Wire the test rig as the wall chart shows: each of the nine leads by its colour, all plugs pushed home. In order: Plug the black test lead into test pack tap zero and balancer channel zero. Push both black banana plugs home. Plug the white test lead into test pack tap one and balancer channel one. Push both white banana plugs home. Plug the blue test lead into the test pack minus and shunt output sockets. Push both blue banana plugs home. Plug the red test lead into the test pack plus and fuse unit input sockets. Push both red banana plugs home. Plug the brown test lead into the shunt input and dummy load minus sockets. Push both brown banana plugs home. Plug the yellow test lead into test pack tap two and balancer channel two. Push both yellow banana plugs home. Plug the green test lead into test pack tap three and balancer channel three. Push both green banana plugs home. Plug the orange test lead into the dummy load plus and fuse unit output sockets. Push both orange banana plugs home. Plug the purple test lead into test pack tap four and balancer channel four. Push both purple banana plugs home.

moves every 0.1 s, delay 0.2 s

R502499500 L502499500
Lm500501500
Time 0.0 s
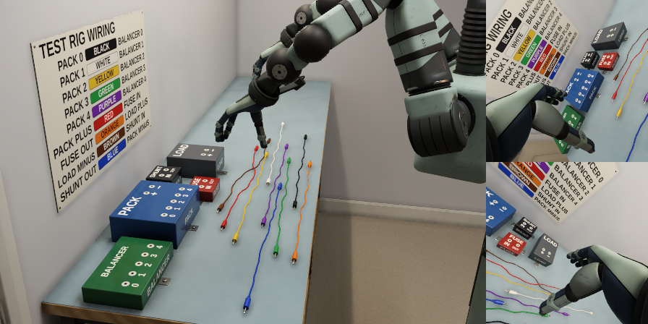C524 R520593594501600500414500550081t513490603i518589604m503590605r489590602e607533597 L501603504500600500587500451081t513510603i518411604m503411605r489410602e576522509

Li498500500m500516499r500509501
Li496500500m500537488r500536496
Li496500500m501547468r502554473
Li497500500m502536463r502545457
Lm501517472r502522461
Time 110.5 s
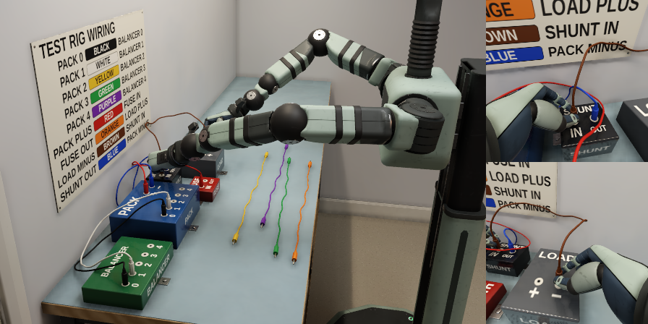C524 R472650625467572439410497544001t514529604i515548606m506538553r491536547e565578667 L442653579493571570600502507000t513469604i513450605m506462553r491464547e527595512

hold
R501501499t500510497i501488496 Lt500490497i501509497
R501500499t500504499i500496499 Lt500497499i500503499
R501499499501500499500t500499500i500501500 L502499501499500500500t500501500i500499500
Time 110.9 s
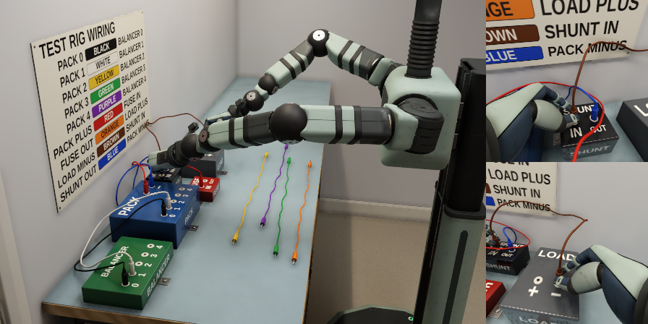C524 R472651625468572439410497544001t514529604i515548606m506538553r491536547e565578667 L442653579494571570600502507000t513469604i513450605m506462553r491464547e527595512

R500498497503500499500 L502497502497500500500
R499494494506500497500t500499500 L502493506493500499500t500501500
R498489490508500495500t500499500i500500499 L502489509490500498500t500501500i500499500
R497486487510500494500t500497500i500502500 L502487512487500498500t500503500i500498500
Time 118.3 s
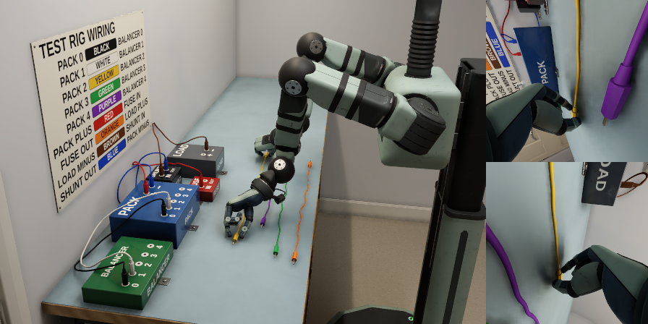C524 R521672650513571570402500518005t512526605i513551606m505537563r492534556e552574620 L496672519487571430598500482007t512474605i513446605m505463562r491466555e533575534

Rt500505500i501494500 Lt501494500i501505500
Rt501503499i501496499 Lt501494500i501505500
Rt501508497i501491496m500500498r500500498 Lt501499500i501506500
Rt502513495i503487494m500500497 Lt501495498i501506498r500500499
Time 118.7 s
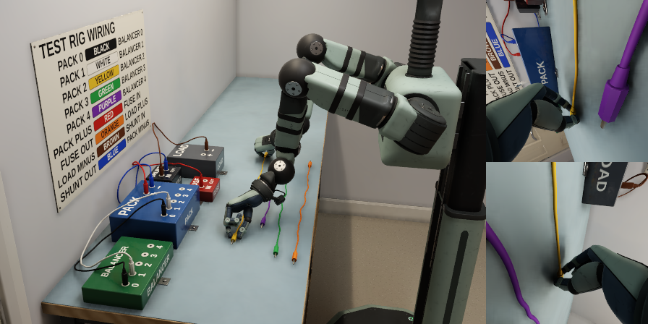C524 R521672650512571570402499518002t512528605i513549607m505537563r492534556e552575620 L496672519486570430598501481002t512470605i513448606m505463562r491466556e533575534

R501501500t502514495i503485494r500500497 L502501499t502490496i502511496m500500498r500500498
R502493500499505499500m500500497 L502493500501495499500t502485494i503514494m500500497r500500497
R501482499499510500500m500500497r500500498 L501482501501490499500i503515494e507485502
R499468498498516501500t501510496i501487495r500500498 L500468503503484500500t501488496i502512496m500500497r500500498e513474505
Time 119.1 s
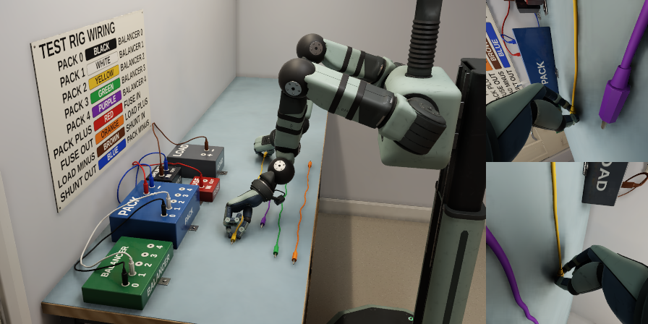C524 R521672650514571569402500520000t513530604i514549606m505537560r492534553e552574620 L496671519489571430599500484000t512469604i513449606m505463560r491466554e533575534

R499460495495521502500t501506498i500491497m500500497r500500498 L501459506505480500500t500492498i500508498m500500497r500500498
R499455491490523504500t501505499i501493498r500500498 L502454510510477500500t501493498i500506498r500500498
R498454488487524507500i501493498m500500497r500500498e519467507 L501454512514476501500m500500497r500500498e521465492
R496456484485522510500t501507498r500501498e522468504 L500456512518478503500t501493498i501507498r500499498e522466488
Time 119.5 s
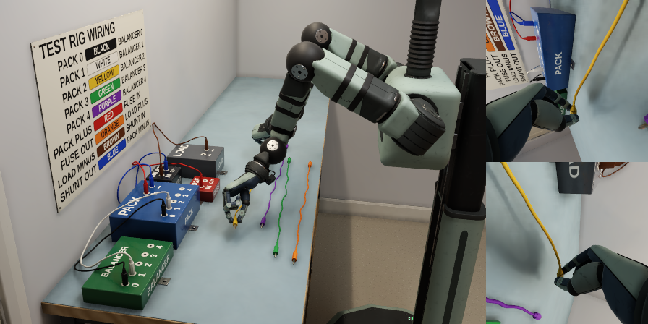C524 R520659649528574561409499542001t512529604i513549605m505537557r492534551e555567620 L497659521504574433600500506000t512469605i513449606m505463557r491466552e537566535

R495460480483519512500e521472507 L499459513520481505500e519471480
R492463475482516515500 L497462512522484507500
R489466472482514517500 L495466510523486509500
R486470469482511519500 L492469508524489511500
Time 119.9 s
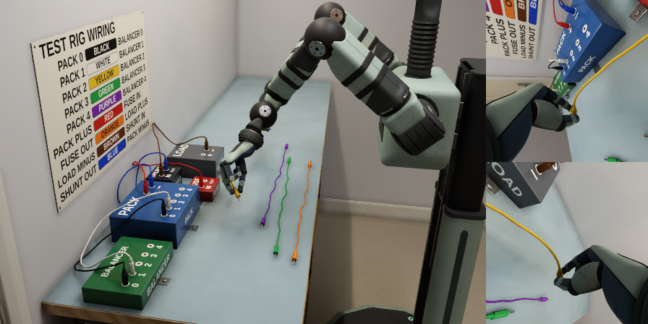C524 R518642641530590533426500567002t513529604i513549606m505537555r492535549e564553624 L496642527516590459593500536000t512469605i513449606m506463555r491465550e546552529

R484472467482508520500 L490472507524491512500
R482475465482504521500 L488475505524492513500
R480477463482502521500 L487477504524492515500
R478480462482501522500 L485479502524492515500
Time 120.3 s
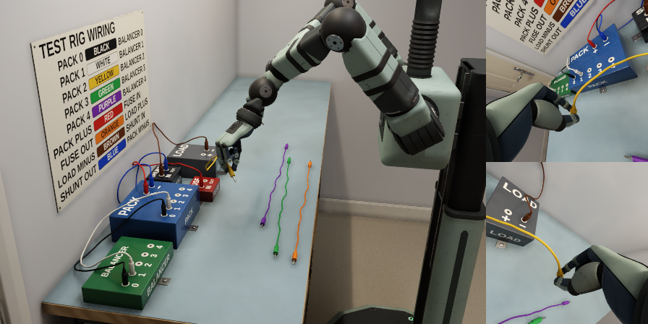C524 R511630626506600505437500577002t513529604i513549606m505537555r492535549e572545629 L492630531505600493587499549000t512469605i513449606m506463555r491465550e553545513

R477482462483500522500 L483482500523491515500
R475485461484500521500 L481484498522489516500
R473486460484500520500 L480486497521487517500
R471488460484498519500m500500501 L478488495519487517500
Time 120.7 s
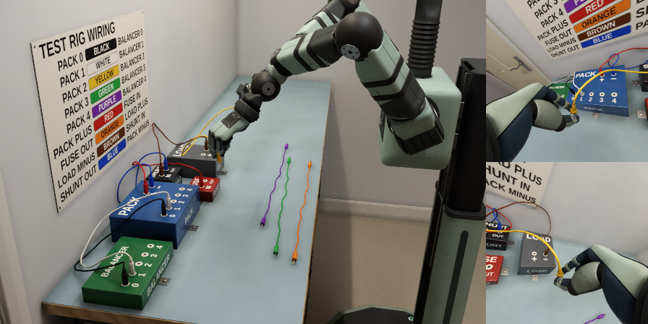C524 R500622610476595481437500578002t513529604i513549606m505537555r492535549e575543633 L484622533482595526580499560000t512469605i513449606m506463555r491465550e557545498

R470489461485497518500t501509498i502491497m500501500r500501499 L476490492516487516500
R469492464487496516500t501510497i502490496m500501499 L474491488513487514500
R469493467490495512500t501512497i502488496 L473493485510488512500
R471495473494495508500t501513495i501487495r500501499 L474495483506491508500
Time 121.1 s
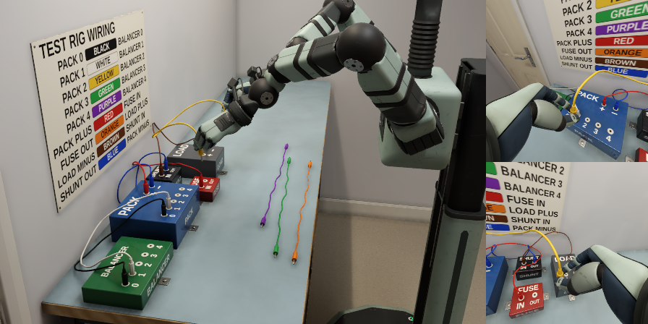C524 R487617592454579460435500576002t513529605i514549606m505537555r492535548e571546630 L474617531455579543568499573000t512469605i513449606m506463555r491465550e557549490

R475497479497496504500t501512496i501489496m500500499 L476497482503494504500
R486498488t501510497i502490497 L486498488
Rt501506498i501493498 L496499495
Rm500500501r500499501 L502498501
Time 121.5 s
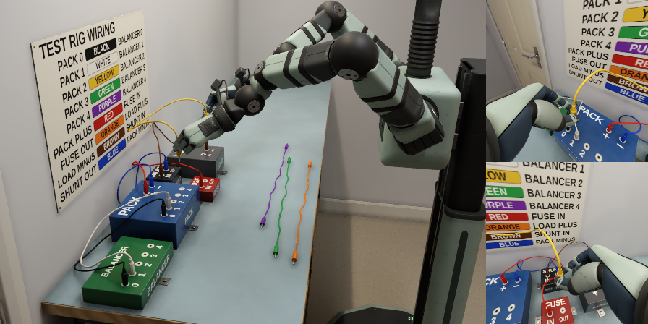C524 R475616581450571451431500572001t512529604i513549606m505538553r492537547e565552625 L462615523443570543559499581000t512469605i513449606m506463555r491465550e554553488

hold
Rm500499501
hold
R500500501
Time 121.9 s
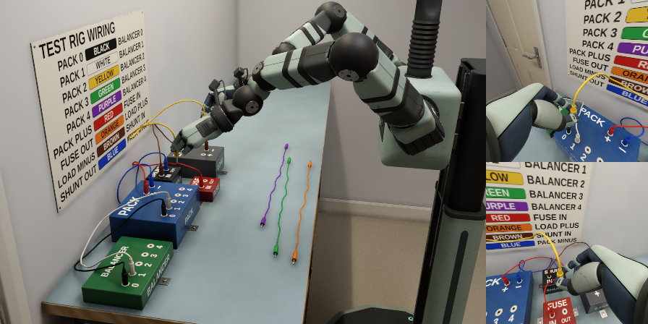C524 R475615580449571451431500572002t512529604i513549606m505538554r492536548e564553624 L462615523443570543559499581000t512469605i513449606m506463555r491465549e554553488

hold
hold
hold
B500503500
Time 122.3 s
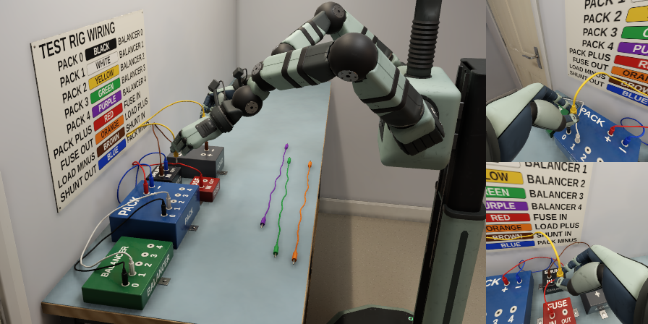C524 R475616580450571451431500572002t512529604i513549606m505537554r492536548e564553624 L462615523443570543559499581000t512469605i513449606m506463555r491465549e554553488

B500511500
B500524500
B500536500
B500546500
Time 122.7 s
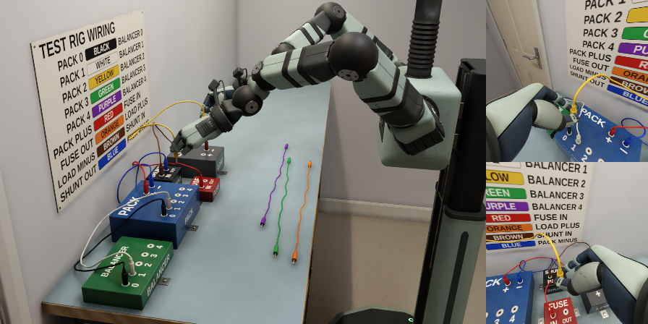C524 R474615578449571451431501572002t512529604i513549606m505537554r492536548e563553620 L461615520443571542559500581000t512469605i513449606m506463555r491465549e553553484

B499553500
B499557500
B500557500
B500553500
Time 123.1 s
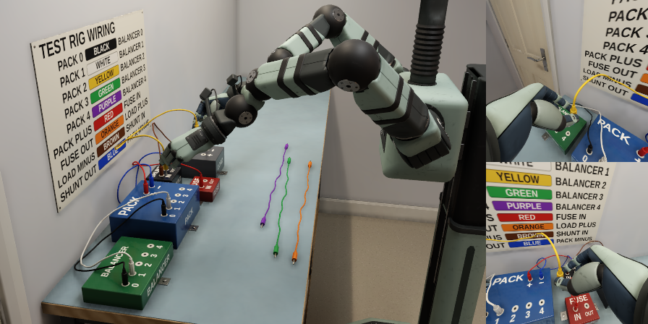C524 R470616555450571451431500572002t512529604i513549606m505537554r492536548e560553599 L457615498443570543559499581000t512469605i513449606m506463555r491465549e549553463

B500547500
B500539500
B500528500
B500515500
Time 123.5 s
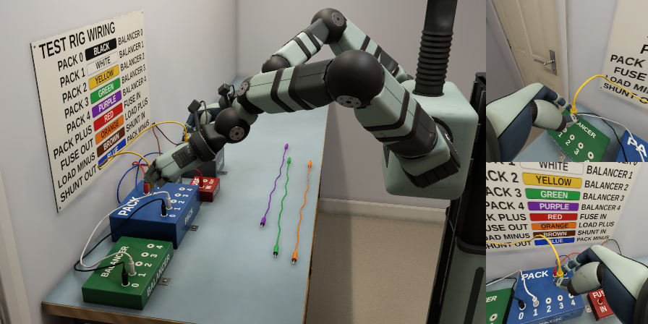C524 R466616537450571451431500572002t512529604i513549606m505537554r492536548e557553583 L454615480443570543559499581000t512469605i513449606m506463555r491465549e546553447

hold
hold
hold
hold
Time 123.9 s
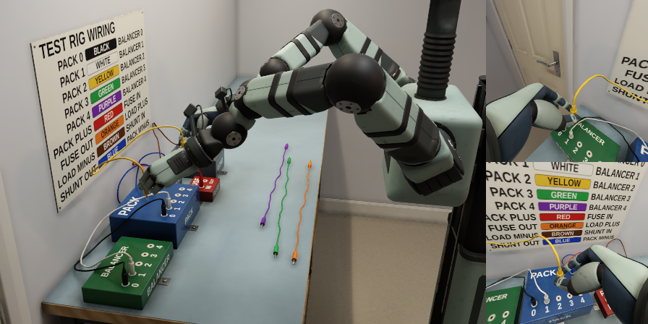C524 R465616532449571451431500572002t512529604i513549606m505537554r492536548e555553576 L453615474443570543559499581000t512469605i513449606m506463555r491465549e544553440

hold
hold
hold
hold
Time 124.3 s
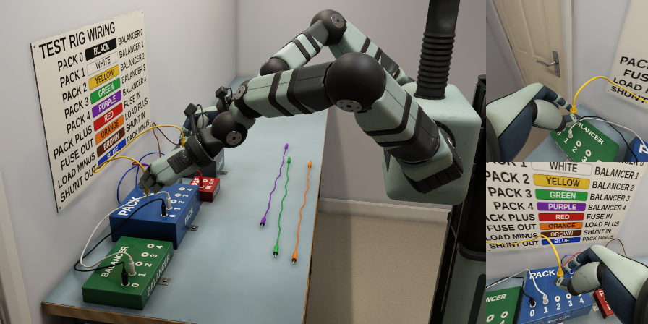C524 R466616532450571451431500572002t512529604i513549606m505537554r492536548e555553576 L453615475443570543559499581000t512469605i513449606m506463555r491465549e545553440

hold
hold
hold
hold
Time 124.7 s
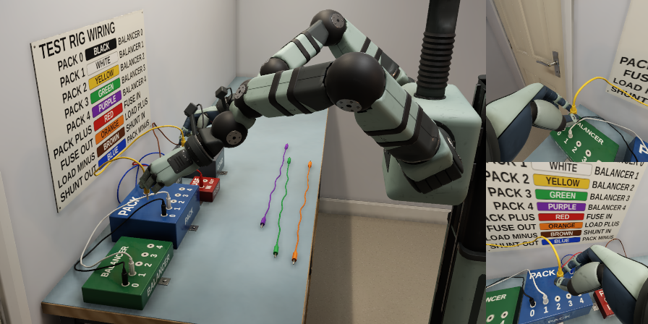C524 R466616532449571451431500572002t512529604i513549606m505537554r492536548e555553576 L453615475443570542559499581000t512469605i513449606m506463555r491465549e545553440

hold
hold
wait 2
R494504503500488501500 L496505502500492501500
R487509505500476502500 L490513504499484501500
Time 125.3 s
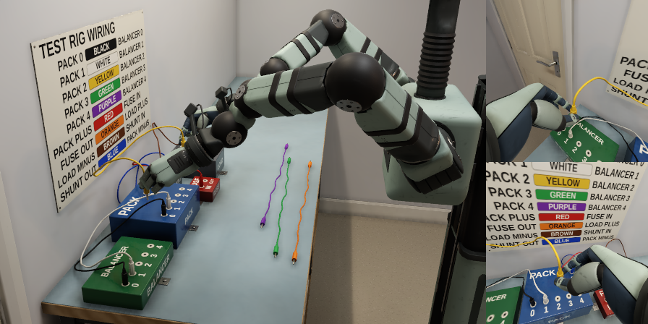C524 R466616532449571451431500572002t512529604i513549606m505537554r492536548e555553576 L453615475443570543559499581000t512469605i513449606m506463555r491465549e545553440

R483516509499472502500i501492497m500500501r500500501 L488522508499481501500
R485521508499474502500t501508498i502490497m500501500 L489527508499483501500
R490525504500477502500t501510497i502489496m500501499r500500499 L493534503500485502500
R494528501500482502500t501509498i501491497 L496539499500488502500
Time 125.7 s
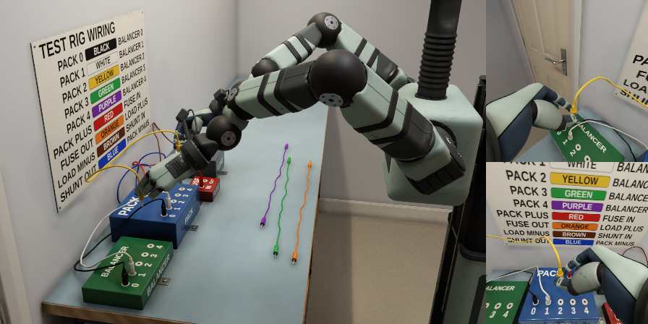C524 R461619533463570440415499552002t512529604i513549606m505537554r492536548e553557586 L449620475436570531544500590000t512469605i513449606m506463555r491465549e537554451

R496528500500489501500t501507498i501493497 L498539499500493501500
R498527501500495501500 L498536500500497500500
R499523501i501493498m500499501r500500501 L499531501
R501520501 L501526500
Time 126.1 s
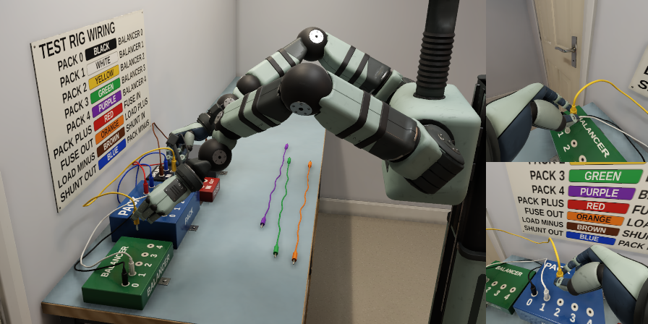C524 R458631534478570432404498529002t512528605i513548606m505538554r492536548e548567593 L446635476430569520528501596000t512469605i513449606m506463555r491465549e528563463

R501516500 L502521500
R501512500 L501517500
R501506500 L501509501
hold
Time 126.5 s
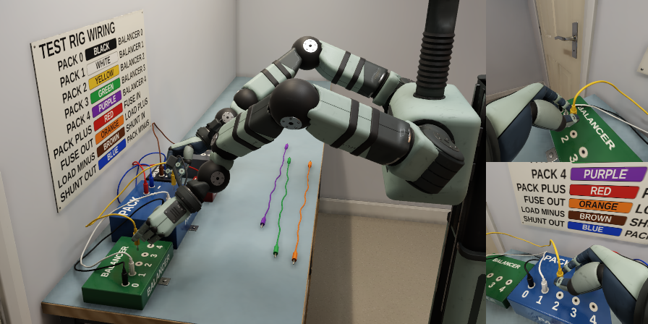C524 R457640534478570431404497528002t513529604i513549606m505537555r492536548e545573593 L445648476430569519528501596000t512469605i513449606m506463555r491465549e524572466

hold
hold
L501499500
hold
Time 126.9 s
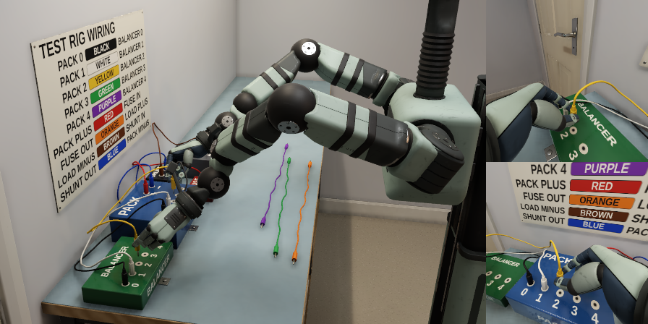C524 R457641534478569431404497528002t513529604i513549606m505537555r492536548e545574593 L445650476430569520528501596000t512469605i513449606m506463555r491465549e524572466

hold
R502499500 Lt500494498
hold
hold
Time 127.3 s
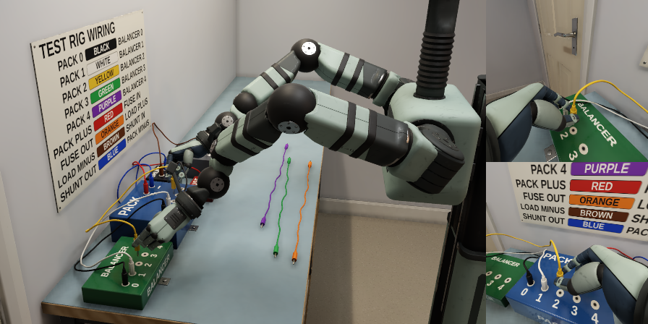C524 R457641534478569431404497528002t513529604i513549606m505537555r492536548e545574593 L445650476430569520528501596000t512469605i513449606m506463555r491465549e524572466

hold
hold
R500499501499500500500 L502502500501500501500
R499499501498500500500 L502505500502500502500
R499500501 L502504500502500502500
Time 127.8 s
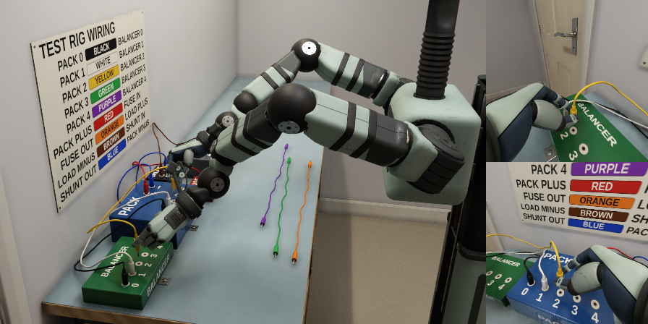C524 R457641534478569431404497528002t513529604i513549606m505537555r492536549e545574593 L445650476430569520528501596001t512469605i513449606m506463555r491465549e524572466

L501501500
hold
hold
hold
hold
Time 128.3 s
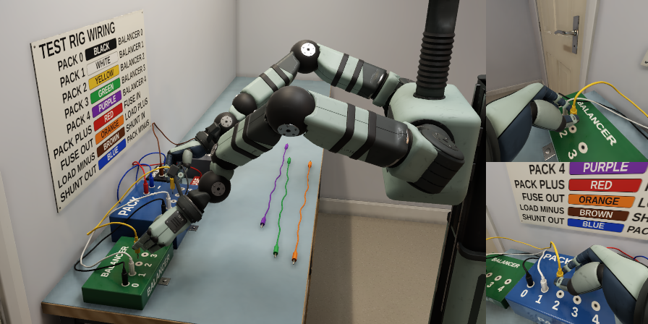C524 R457641534478568430404498528002t513529604i513549606m505537555r492536549e545575593 L445651476429567521528499596001t512469605i513449606m506463555r491465549e523573465

R501506500 L501503500
R501512499 L501507501
R501513500 L501509501
R501509500 L501507501
R501506501 L502505500
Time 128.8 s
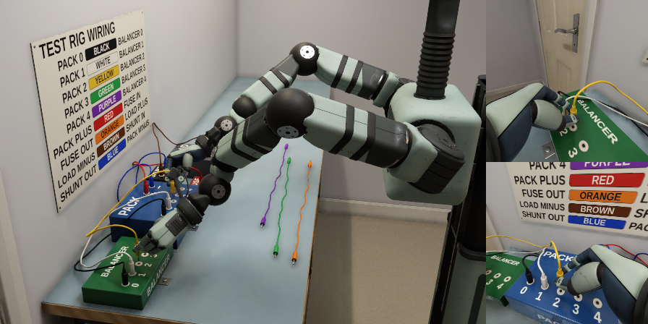C524 R457645533479568430404498528002t513529604i513549606m505537555r492536549e544576593 L445653476429567521528499596001t512469605i513449606m506463555r491465549e523574465

R502505501 L502504500
R502503501
L501501500
R501500500
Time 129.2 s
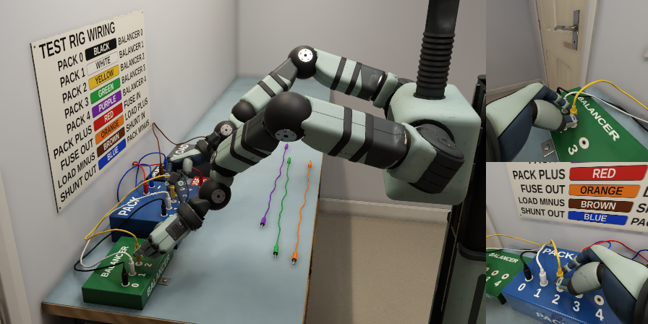C524 R457647534478568430404498528002t513529604i513549606m505537555r492536549e543578592 L445656476429567521528499596001t512469605i513449606m506463555r491465549e522576466

hold
hold
hold
Lt500492498i501509497r500499499
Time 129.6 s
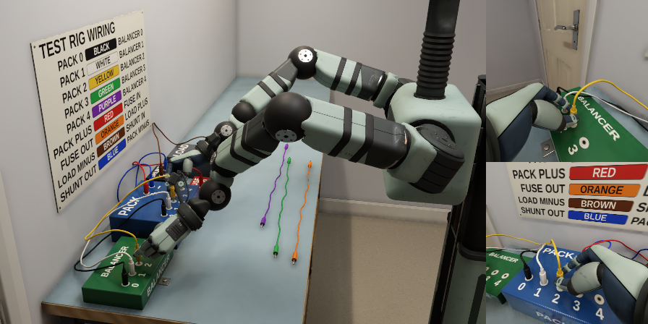C524 R457648534478568430404498528002t513529604i513549606m505537555r492536549e543579592 L445656476429567521528499596000t512469605i513449606m506463555r491465549e522576466

R501500500 Lt501491497i502510496m500499499
Lt501489497i502511496r500499498
Rt500506498 Lt501490497i502509497m500499498
Lt500493498i501506498m500500499
Lm500501500
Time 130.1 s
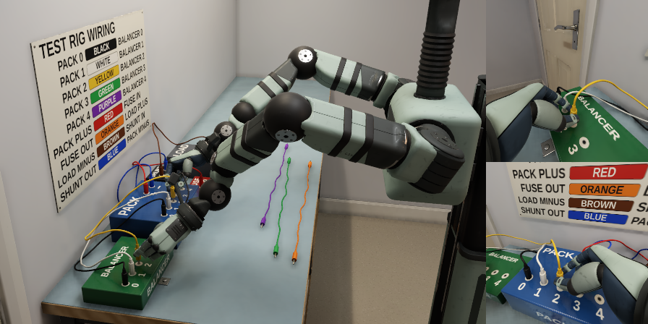C524 R457648534478568430404498528002t513529604i513549606m505537555r492536549e543579592 L445656476429567521528499596001t512469605i513450605m506462554r491464548e522576466

R502500500 Lm500501501r500500501
R502501501 L502500501
R502501501 L502501501
R502502501 L501502501
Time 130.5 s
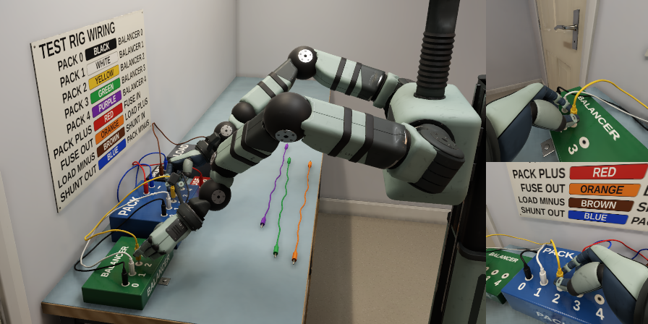C524 R457648533478568430404498528002t513528604i513548606m505537555r492536549e543579592 L445656476429567521528499596001t513469605i514449605m506463554r491464548e522576466

R502503500t500508498i502491497 L501503500t500492498i501508498m500500501
R501504500t500509498i502490496 L501504500t500491497i501509497
R501505500t500511497i502489496m500501499r500500499 L501504500t500489497i501510497m500499499r500500499
R501505500t500512496i501488495 L500505500t500488496i502512496
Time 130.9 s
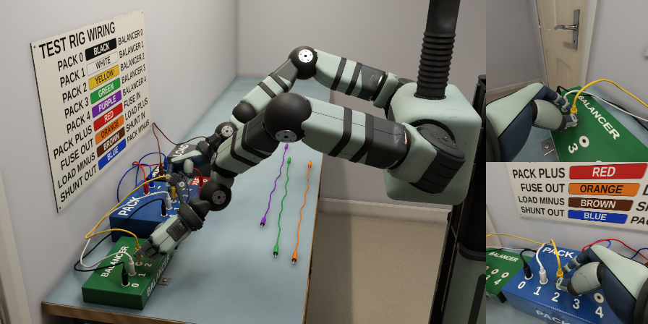C524 R457648534478568430404498528002t513528604i513548606m505537555r492536549e543579592 L446657476429567521528499596000t513469605i514450605m506463554r491464548e522577466

R501505500t500514496i502487495 L500505500t500487495i502513495
Rt500514495m500500499r500501499 Lt500486495i502514495m500500499
hold
Ri501486494
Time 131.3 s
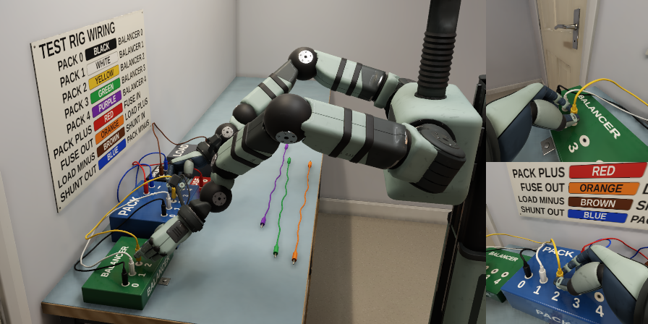C524 R457649534478568430404498528002t513528605i513548605m505538554r492536548e543580592 L446657476429567521528499596000t513469605i514450605m506462553r491464548e521578467

hold
hold
L501501501e501496514
Le502492525
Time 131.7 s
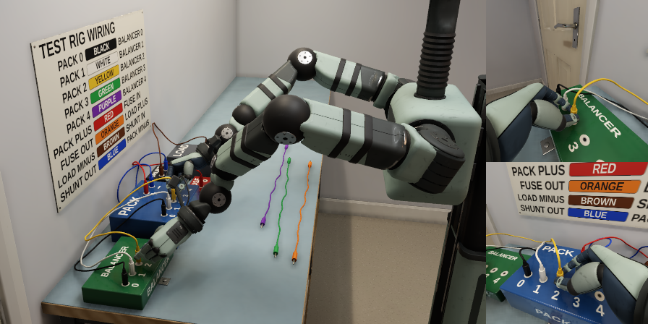C524 R457649534478568430404498528001t513529604i513548605m506538553r492537547e543580592 L446658476429567521528499596000t513469605i513450605m506462553r491464547e521578467

Le503491529
Le504493528
Rt500511497i502488496 Lt500489496i502511496e504496527
Rt500504499i501496499 Lt500496499i501504499
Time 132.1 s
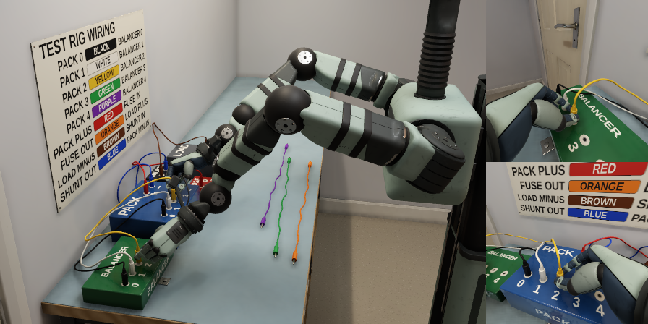C524 R457649534478568430404498528001t513529604i513548605m506538553r492537547e543580592 L446658476429567521528500596000t513469605i513450605m506462553r491464547e522574474

Rt500499500i500501500 Lt500501500i500499500
hold
Rt500499500 Lt500501500
Rt500499500i500500499 Lt500501500i500499500
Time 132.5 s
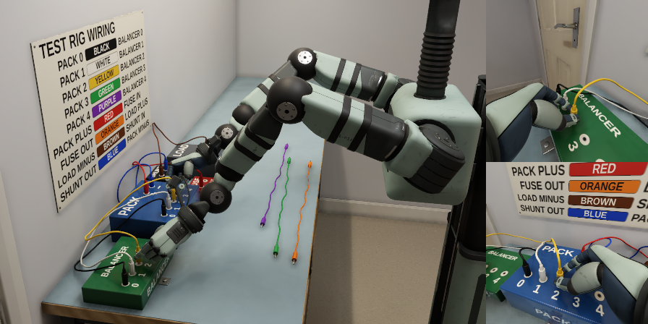C524 R457649534478568430404498528003t513528605i513549606m506538553r492537547e543580592 L446658476429567521528500596001t513470605i514449605m506462553r491464547e524573480

Rt500497500i500502500 Lt500502500i500497500
Rt500493500i499507500m500500502r500499502 Lt500508500i499493500m500500502r500501502
Rt500495500i499508500m500500503r500499504 Li499493500m500501504r500501504
Ri499505500m500499504r500499504 Li500496500m500500505r500502505
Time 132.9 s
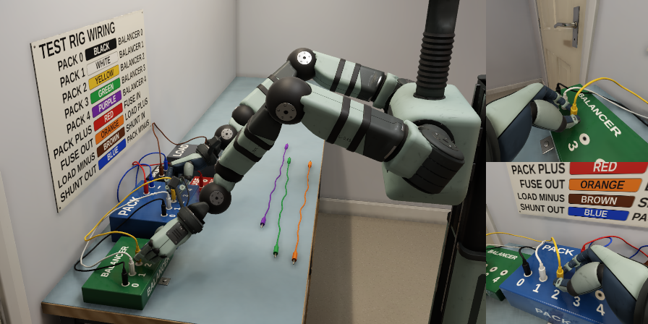C524 R457650534479568430404498528005t513527605i513551605m506538553r492537547e543580592 L446658476429567521528499596004t513471605i513447605m506462553r491464547e524573480

Rm500499506r500499505 Li500501500m500500505r500501505
Rr500499504 Li500502500m500500505r500501504
Rm500501503r500499504 Lm500500502
R501498500m500500502 L501498500500500499500m499500502
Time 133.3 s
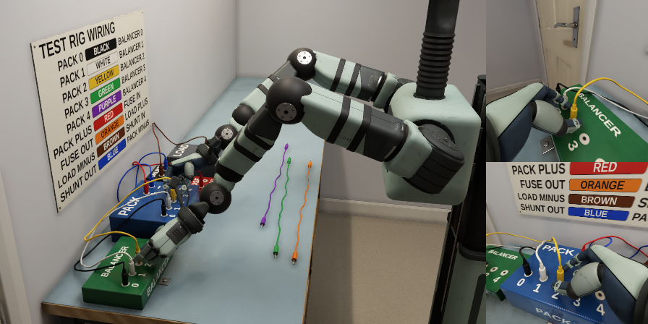C524 R457650534479568430404498528013t513522604i512558605m506537557r492535551e543580592 L446658476429567521528499596014t513478605i513441605m506463558r491466552e524573480

R501497499502500500500m500500502 L500496501499500497500r500500501
R500493495506500498500 L496492502498500493500
R500489491511500496500 L493489503496500489500m500500501
R500488487514500495500 L491488504495500486500m500500501
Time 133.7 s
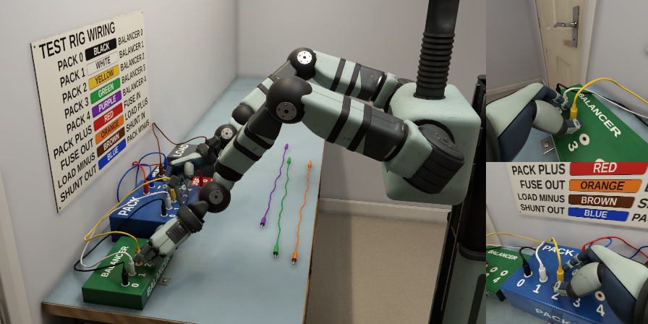C524 R457650534479569431404498528013t513522604i512558606m506537561r492534555e543579592 L445658476430568521528499596013t513479605i513443605m505463561r491466555e524572480

R500489486516500494500 L490489505495500483500
R500493487517500494500 L489492506495500483500m500500501
R499496488516500495500 L490496505495501484500
R500504492510500497500 L494504504497501490500
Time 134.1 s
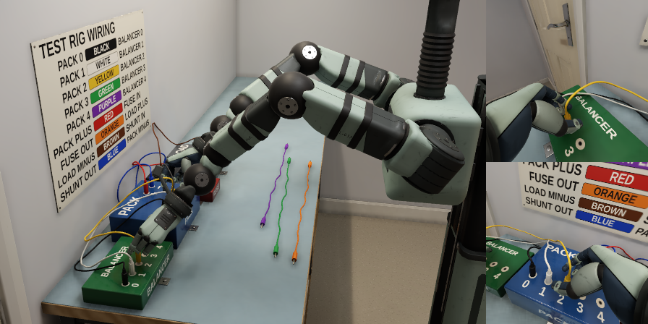C524 R457646529484582445404499527013t513522604i512558606m506537562r492534555e543573581 L442654478444582516527500596013t513479605i513443605m505463562r491466555e525571483

R501512496 L498512502499500496500
R502518499m499500501 L501517502
R502519500 L501519502
R502518500m499500503 L501518502
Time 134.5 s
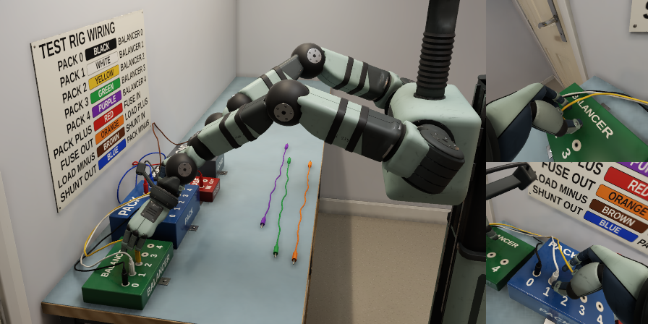C524 R456647526488590458404500527013t513522604i512558606m506536561r492534555e543573571 L439655479458590513528500596013t513479605i513443605m505463561r491466555e523576487

R502518499 L501518502m500500504
Rr500499501 L501518502m500501505
Rm500501504 L502518502m500501506
Lm500501507
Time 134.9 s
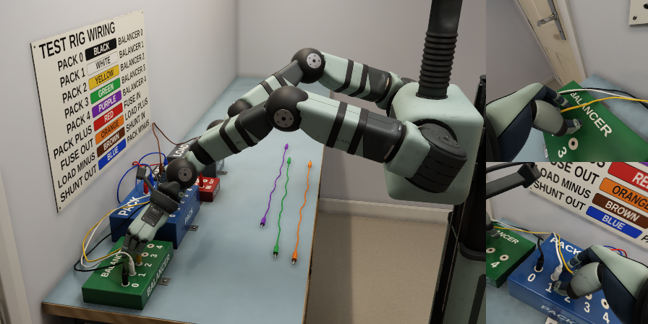C524 R456651526486590458404498527013t513522604i512557605m505536560r492534555e542576570 L439658479457589512527501596013t513479605i513443605m505463557r491466555e522580488

R502513499m500501505 L502517502
Lm500501508
R502513499499500498500m500501506 Lm499500509
Lr501500501
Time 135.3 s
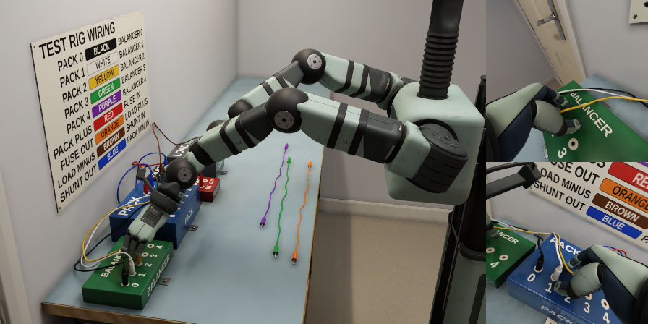C524 R456651526486590458404498527013t513522604i512557605m505536560r492534555e542577570 L438658479457590511528501596013t513479605i513443605m506464557r491467555e522581488

Rm500501506 Lm499499509
Lm499498509
Rm500502506
R502504500r500500502 L503504501m499497509r499500500
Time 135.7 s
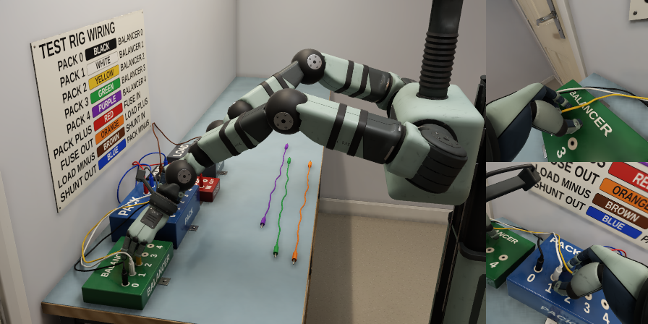C524 R456651526486590459404498528013t513522604i512557605m505536561r492534555e542577570 L438659479457590512528501596012t513479605i513443605m505465560r492466555e522581488

R502491501m499502506 L503491500m500497509
R501473502 L502474499
R501455501r500500499 L502457499m500498504
R503449501 L503450499m500498501
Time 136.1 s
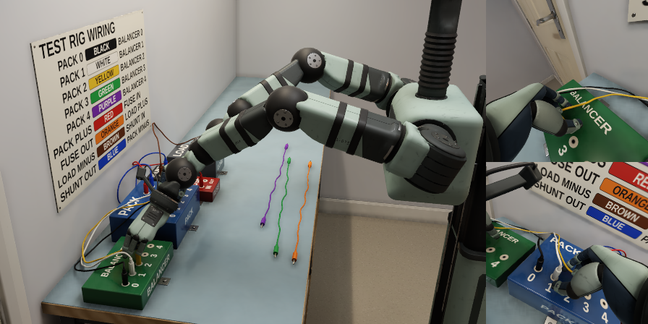C524 R456650526488590459404500527013t513522604i512558606m505537564r492534557e543575570 L439657480459590512528500596013t513479605i513443605m505464566r492467556e523579488

R504454500i500499500m500498498 L505454499500500501500m500500497
R503470501m500498497 L503470500m500501496
L501488500
hold
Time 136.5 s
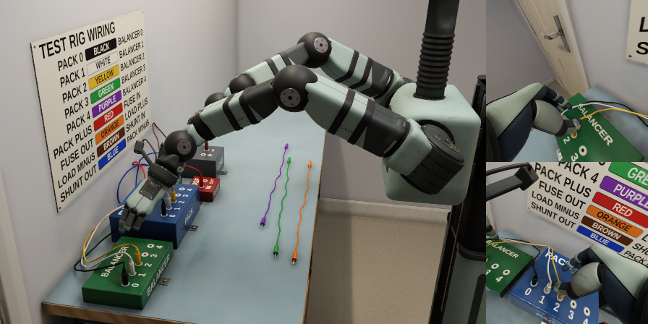C524 R457632526488590458404500527013t513522604i512558606m505537567r492534556e547565571 L439640479458590512528500596014t513479605i513443605m505461569r491467556e527567486

Rm500500499 Lm500500498
Rm500500499 Lm500500498
hold
R502498501m500500499 Lm500501498
